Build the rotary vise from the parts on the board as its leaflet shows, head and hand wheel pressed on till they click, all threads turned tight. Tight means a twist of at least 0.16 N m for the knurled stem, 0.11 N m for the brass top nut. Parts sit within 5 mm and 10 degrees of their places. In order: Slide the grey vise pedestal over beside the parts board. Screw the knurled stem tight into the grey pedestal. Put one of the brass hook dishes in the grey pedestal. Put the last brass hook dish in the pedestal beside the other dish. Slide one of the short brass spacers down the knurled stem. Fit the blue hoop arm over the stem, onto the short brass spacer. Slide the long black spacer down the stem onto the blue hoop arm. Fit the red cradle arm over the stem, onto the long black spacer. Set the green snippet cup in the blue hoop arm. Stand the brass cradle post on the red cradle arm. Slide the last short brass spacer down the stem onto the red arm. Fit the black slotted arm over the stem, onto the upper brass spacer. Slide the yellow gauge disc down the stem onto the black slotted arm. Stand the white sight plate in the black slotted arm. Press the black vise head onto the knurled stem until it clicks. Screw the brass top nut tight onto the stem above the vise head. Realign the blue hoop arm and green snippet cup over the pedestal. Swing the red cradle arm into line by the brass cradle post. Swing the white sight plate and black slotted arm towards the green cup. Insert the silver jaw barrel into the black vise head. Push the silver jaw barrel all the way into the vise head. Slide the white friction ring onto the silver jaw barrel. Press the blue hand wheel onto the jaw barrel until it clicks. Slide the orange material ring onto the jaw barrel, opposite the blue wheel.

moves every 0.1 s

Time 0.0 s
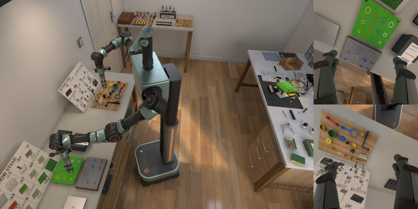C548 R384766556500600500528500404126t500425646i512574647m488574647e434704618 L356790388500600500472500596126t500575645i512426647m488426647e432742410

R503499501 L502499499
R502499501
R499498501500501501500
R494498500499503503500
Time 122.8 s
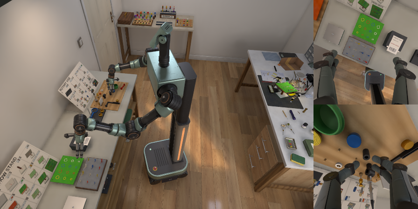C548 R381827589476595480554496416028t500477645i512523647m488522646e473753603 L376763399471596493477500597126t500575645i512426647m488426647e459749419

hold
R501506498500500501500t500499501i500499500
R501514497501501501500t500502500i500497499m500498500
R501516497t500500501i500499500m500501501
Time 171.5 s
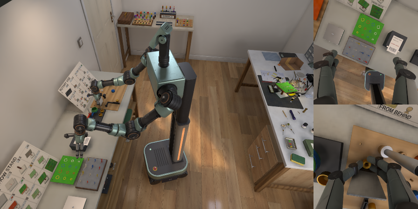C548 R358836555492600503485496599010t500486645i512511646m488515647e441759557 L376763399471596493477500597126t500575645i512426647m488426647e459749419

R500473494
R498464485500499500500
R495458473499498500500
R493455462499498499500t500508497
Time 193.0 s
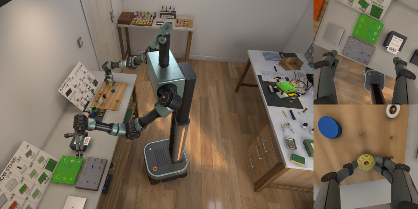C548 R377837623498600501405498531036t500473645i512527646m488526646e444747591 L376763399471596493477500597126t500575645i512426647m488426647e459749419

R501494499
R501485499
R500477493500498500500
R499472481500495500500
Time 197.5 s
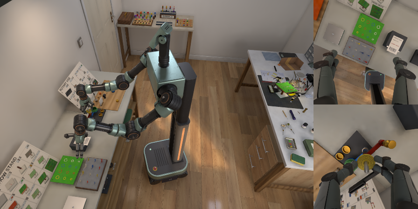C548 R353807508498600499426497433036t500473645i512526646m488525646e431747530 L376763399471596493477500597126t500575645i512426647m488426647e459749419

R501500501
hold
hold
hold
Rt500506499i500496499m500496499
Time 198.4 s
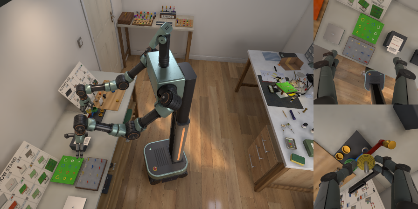C548 R352807508498600499426498433040t500470646i512528646m488527646e431747530 L376763399471596493477500597126t500575645i512426647m488426647e459749419

R502499501t500495500i500505500m500505500
Ri500503500
Rt500498500i500502500m500503500
hold
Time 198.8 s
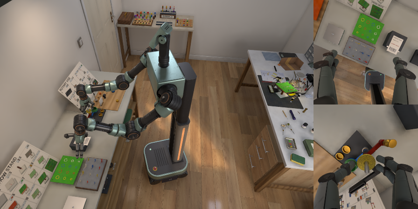C548 R353807508498600499426498433049t500466646i512532646m488532646e431748530 L376763399471596493477500597126t500575645i512426647m488426647e459749419

hold
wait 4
R502494501
R502486501
R503476503500504500500
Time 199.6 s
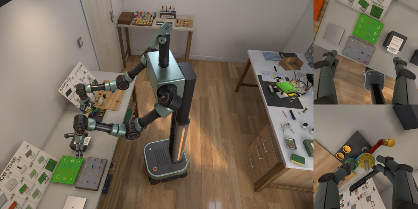C548 R353804508498600499426497433049t500466646i512533646m488532646e431748530 L376763399471596493477500597126t500575645i512426647m488426647e459749419

R506466507500512499500
R512466517500520499500
R518475529500527499500
R523489536500532499500
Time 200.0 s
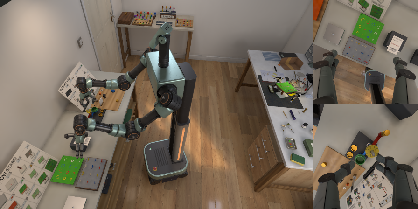C548 R357792515498600499410498456049t500466646i512533646m488532646e434752534 L376763399471596493477500597126t500575645i512426647m488426647e459749419

R524504538500533499500
R523515536500531498500
R520522532500528498500
R515522524500522499500
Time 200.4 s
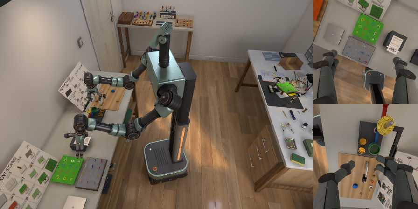C548 R367797530499600500400499500049t500466646i512533646m488532646e442761546 L376763399471596493477500597126t500575645i512426647m488426647e459749419

R511518516500516500500
R507511509500509500500
R504504504
R502500501
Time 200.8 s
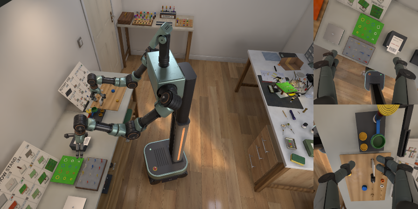C548 R370803535500600500401500516049t500466646i512533646m488532646e446763550 L376763399471596493477500597126t500575645i512426647m488426647e459749419

hold
hold
R501501500 L501501500
R501508500e498508499 L502508500e499508500
R502516500e498517499 L502516500e499516500
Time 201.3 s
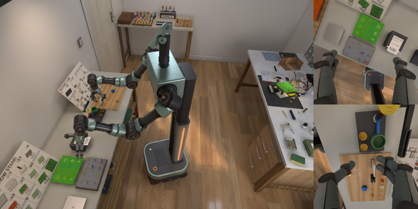C548 R369804535500600500401500516049t500466646i512533646m488532646e446765550 L376765399471596493477500597126t500575645i512426647m488426647e459750419

R502519500e498521499 L501519500e498520500
R500515500e497516499 L500515500e498516500
R501510500e498510499 L501510500e499510500
R501502500
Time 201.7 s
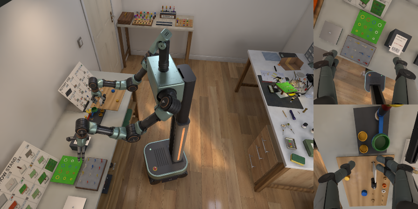C548 R369812535500600500401500516049t500466646i512533646m488532646e446772550 L376772399472596493477500597126t500575645i512426647m488426647e459758419

hold
hold
hold
hold
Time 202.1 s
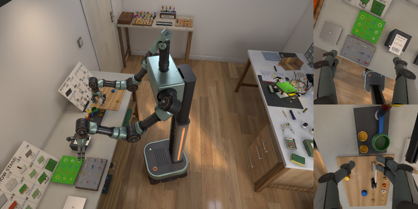C548 R370812535500600500401500516049t500466646i512533646m488532646e446772550 L376772399471596493477500597126t500575645i512426647m488426647e459758419

R498497510t500509500i500492500m500492500
R496495522t500512500i500488500m500489500
R492498537500501500500t500512500i500488500m500489500
R490505545i500489500m500489500
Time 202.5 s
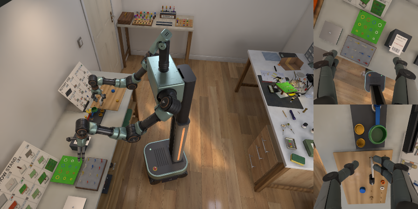C548 R367811544500600500401500516029t500476646i512523646m488523646e444771557 L376772399471596493477500597126t500575645i512426647m488426647e459758419

R491521539t500504499i500498500m500498500
R494535526t500503500i500498500m500498500
R499533512t500502500i500499500m500499500
R501524504t500506498i500495499m500495499
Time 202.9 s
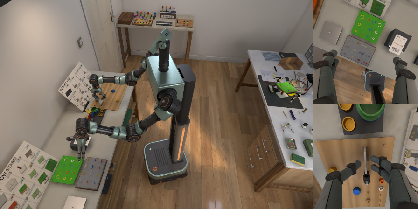C548 R364823556501600500401501517021t500481645i512519646m488519646e444769564 L376772399471596493477500597126t500575645i512426647m488426647e459758419

R501511499t500501500i500499500m500499500
R502503499t500505498i500496499m500497499 L502499500
Rt500499501i500500501m500499500
Rt500502500i500498500m500498500
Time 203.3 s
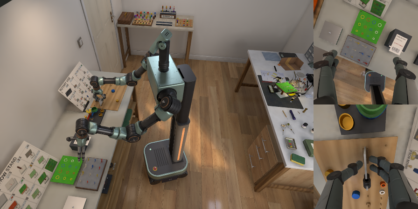C548 R365826556500600500401500517014t500485644i512515646m488516646e444769563 L376772399471596493477500597126t500575645i512426647m488426647e459758419

R501500500t500506498i500495498m500495498
R501507500t500499501i500501500m500500501
R502513500i500502501
R502515500
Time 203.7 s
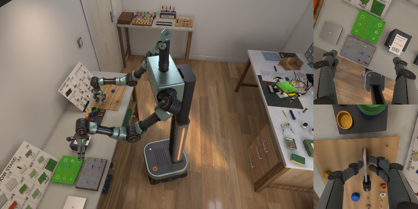C548 R365830556500600500401500517013t500485645i512515646m488515646e444770563 L376772399471596493477500597126t500575645i512426647m488426647e459758419

R502514500
R501508500
hold
hold
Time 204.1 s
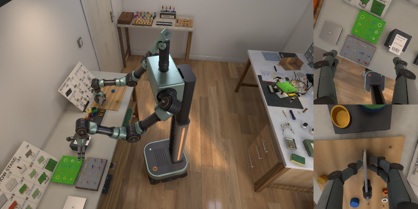C548 R365834556500600500401500517015t500483646i512516647m488516647e444770562 L376772399471596493477500597126t500575645i512426647m488426647e459758419

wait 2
Rt500505500i500495500m500495500
Ri500494500
Rt500506500m500494500
Rt500505500i500494500m500494500
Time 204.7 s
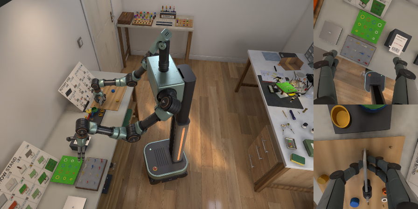C548 R365834556500600500401500517006t500488646i512511647m488511647e444770562 L376772399471596493477500597126t500575645i512426647m488426647e459758419

Rt500505500i500494500m500494500
Rt500505500i500494500m500494500
Rt500507497i500495498m500495498
Rt500518490i500487493m500487493
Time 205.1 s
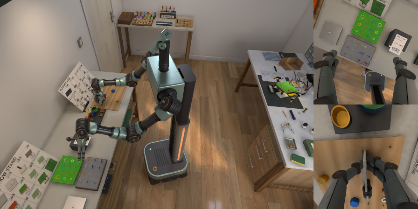C548 R365834556500600500401500517000t500491647i512508648m488508648e444770562 L376772399471596493477500597126t500575645i512426647m488426647e459758419

Rt500528481i500479487m500479487
Rt500529480i500477486m500477486
Ri500476486m500475486
Rt500528482i500476487
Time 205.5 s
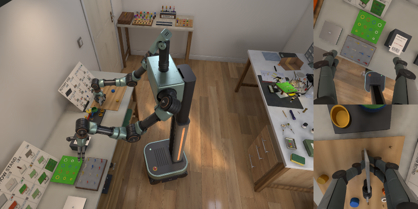C548 R365834556500600500401500517000t500493644i512508646m488508646e444770562 L376772399471596493477500597126t500575645i512426647m488426647e459758419

hold
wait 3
R502497500
R502490500
R501482499501500500500
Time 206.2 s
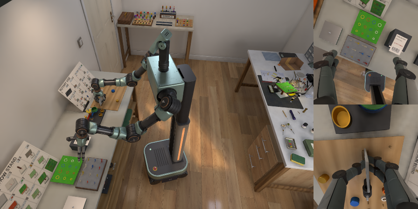C548 R365832556500600500401500517000t500493645i512508646m488508646e445770563 L376772399471596493477500597126t500575645i512426647m488426647e459758419

R499472496
R495462491502499499500
R489454485503499499500
R484451480503500498500
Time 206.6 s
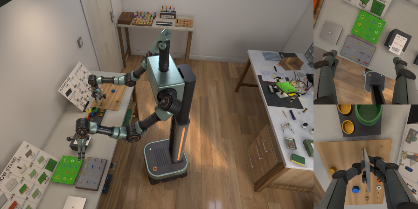C548 R362817553500600503401500516000t500493645i512508646m488508646e441767560 L376772399471596493477500597126t500575645i512426647m488426647e459758419

R481451476504500498500
R479453473505500498500
R477455469505500498500
R476460468504500498500
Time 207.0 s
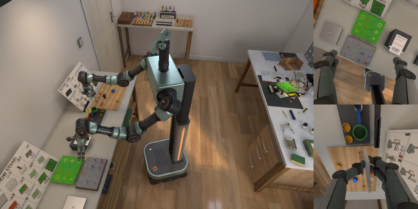C548 R352797542504599509401502516000t500493645i512508646m488508646e428755547 L376772399471596493477500597126t500575645i512426647m488426647e459758419

R477476470504499499500
R479490473503499499500
R488503482
R497511493
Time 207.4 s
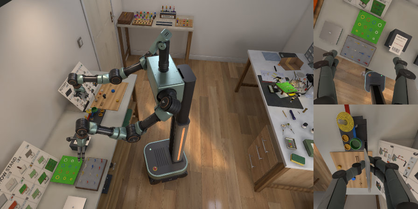C548 R343792530506599514401504515000t500493645i512508646m488508646e418738537 L376772399471596493477500597126t500575645i512426647m488426647e459758419

R502511499500500501500
R503504501
hold
hold
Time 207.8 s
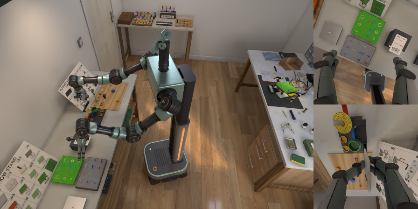C548 R343795530505599514401503515000t500493645i512508646m488508646e419739537 L376772399471596493477500597126t500575645i512426647m488426647e459758419

R503503500501499504500
R504507499503498507500
R505509499503498506500
R503508500501499504500
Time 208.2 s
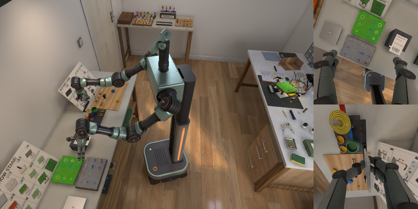C548 R343798530498599517401496513000t500493645i512508646m488508646e423747536 L376772399471596493477500597126t500575645i512426647m488426647e459758419

R502507501
R502505500
R502504500
R502502500t500527483
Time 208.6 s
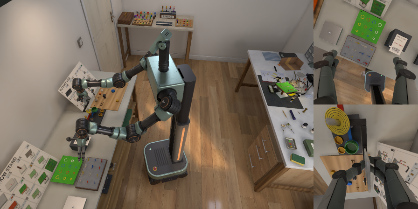C548 R343801530497599517401495513000t500493645i512508646m488508646e424748536 L376772399471596493477500597126t500575645i512426647m488426647e459758419

hold
R502500501
hold
R502500500
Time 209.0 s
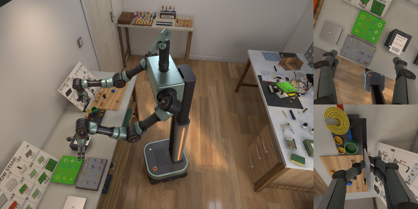C548 R343801530497599516401495513000t500493645i512508646m488508646e424748536 L376772399471596493477500597126t500575645i512426647m488426647e459758419

hold
R502500498499500500500
R501500497497500501500
R502501499495500501500
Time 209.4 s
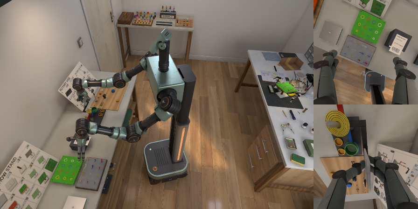C548 R343801529496599513401494513000t500493645i512508646m488508646e424749536 L376772399471596493477500597126t500575645i512426647m488426647e459758419

R502501501495500501500
R502501502495500500500
R502501502495500500500
R502501502495500501500
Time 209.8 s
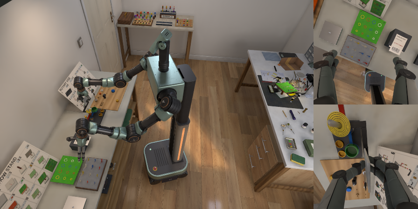C548 R343802530495600506401494514000t500493645i512508646m488508646e425751539 L376772399471596493477500597126t500575645i512426647m488426647e459758419

R502502502495500501500
R502502502496500500500
R502503502497500500500
R502505502
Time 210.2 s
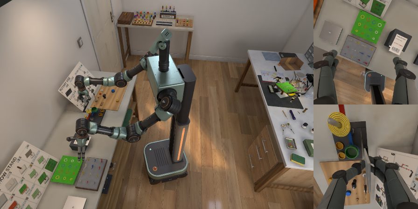C548 R343803530494600500401494514000t500493644i512508646m488508646e426752542 L376772399471596493477500597126t500575645i512426647m488426647e459758419

R502507501
R503507501
hold
hold
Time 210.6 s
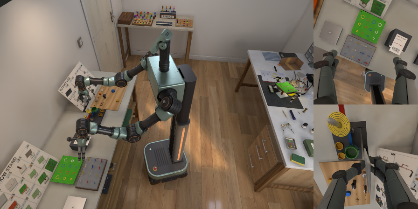C548 R343803530494600500401494514000t500493644i512508646m488508646e426752543 L376772399471596493477500597126t500575645i512426647m488426647e459758419

R502507501
hold
R503506501
R503502501
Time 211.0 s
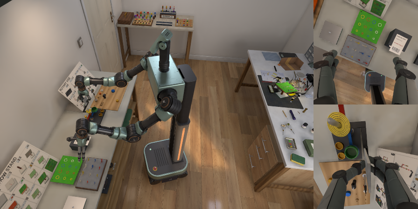C548 R343803530494600500401494514000t500493644i512508646m488508646e426752543 L376772399471596493477500597126t500575645i512426647m488426647e459758419

R503498501
R502495501502500499500
R502493501504500499500
R501492500506500500500
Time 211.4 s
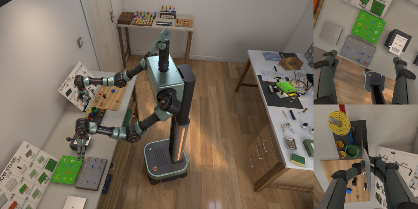C548 R344801531495600504401495514000t500493645i512508646m488508646e425752542 L376772399471596493477500597126t500575645i512426647m488426647e459758419

R501492499507500500500
R501493498507500499500
R501494499507500499500
R502497500506500499500i500475486m500474485
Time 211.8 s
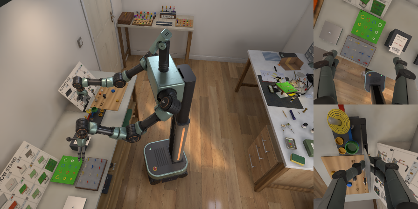C548 R343799530496599514401495513000t500493645i512508646m488508646e424749538 L376772399471596493477500597126t500575645i512426647m488426647e459758419

R502499500505500500500
R502500500
hold
hold
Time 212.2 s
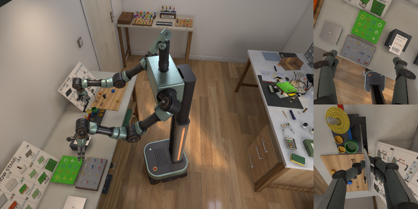C548 R344799530496598517401494513000t500493645i512508646m488508646e424749536 L376772399471596493477500597126t500575645i512426647m488426647e459758419

R500500500500498500500
R499500499499497500500
R499501498499497501500
R500502499
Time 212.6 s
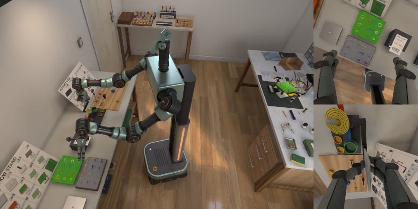C548 R342800530495599516401494509000t500493645i512508646m488508646e424748536 L376772399471596493477500597126t500575645i512426647m488426647e459758419

R501502500500499501500
R502502500
hold
hold
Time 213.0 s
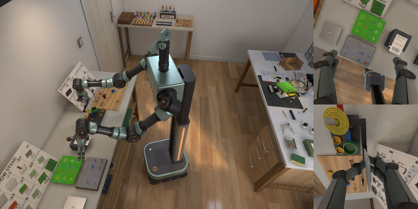C548 R342801529495599516401493509000t500493645i512508646m488508646e424749536 L376772399471596493477500597126t500575645i512426647m488426647e459758419

Rt500526484
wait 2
R501499498498500500500
R501499496496500500500
R501500498495500500500
R502500500495500501500
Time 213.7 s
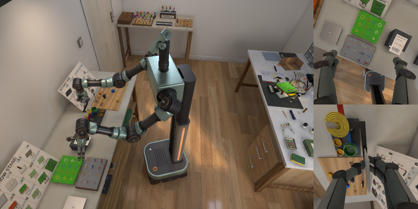C548 R342802528495599512401494509000t500493645i512508646m488507646e424748537 L376772399471596493477500597126t500575645i512426647m488426647e459758419

R503501501495500501500
R503501501494500500500
R502500501494500500500
R502501501495500501500
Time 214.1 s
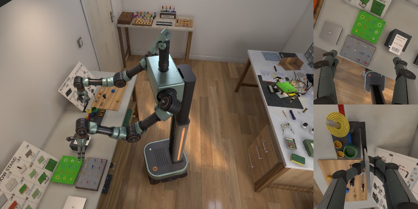C548 R342802529494600504401493510000t500493645i512508646m488508646e425750540 L376772399471596493477500597126t500575645i512426647m488426647e459758419

R503502501496500501500
R503503501496500500500
R502504501
R502504501
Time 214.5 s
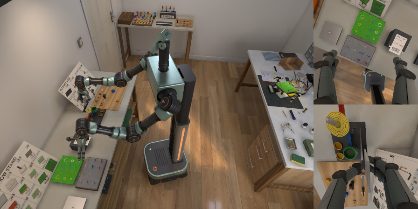C548 R342804530493600499401493510000t500493645i512508646m488508646e425752543 L376772399471596493477500597126t500575645i512426647m488426647e459758419

R502502501
hold
hold
hold
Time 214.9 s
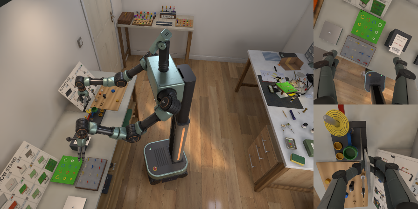C548 R343805530493600499401494510000t500493645i512508646m488508646e426752543 L376772399471596493477500597126t500575645i512426647m488426647e459758419

R504499501500502500500
R505499502500504500500
R506498502500505500500
R505498501500505500500
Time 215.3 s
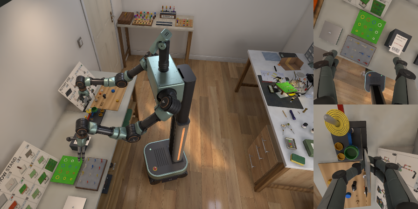C548 R344805530493600499402494516000t500493645i512508646m488507646e427754543 L376772399471596493477500597126t500575645i512426647m488426647e459758419

R504499501
hold
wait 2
Rt500514493i500487494m500486493
Rt500501500i500499500m500499500
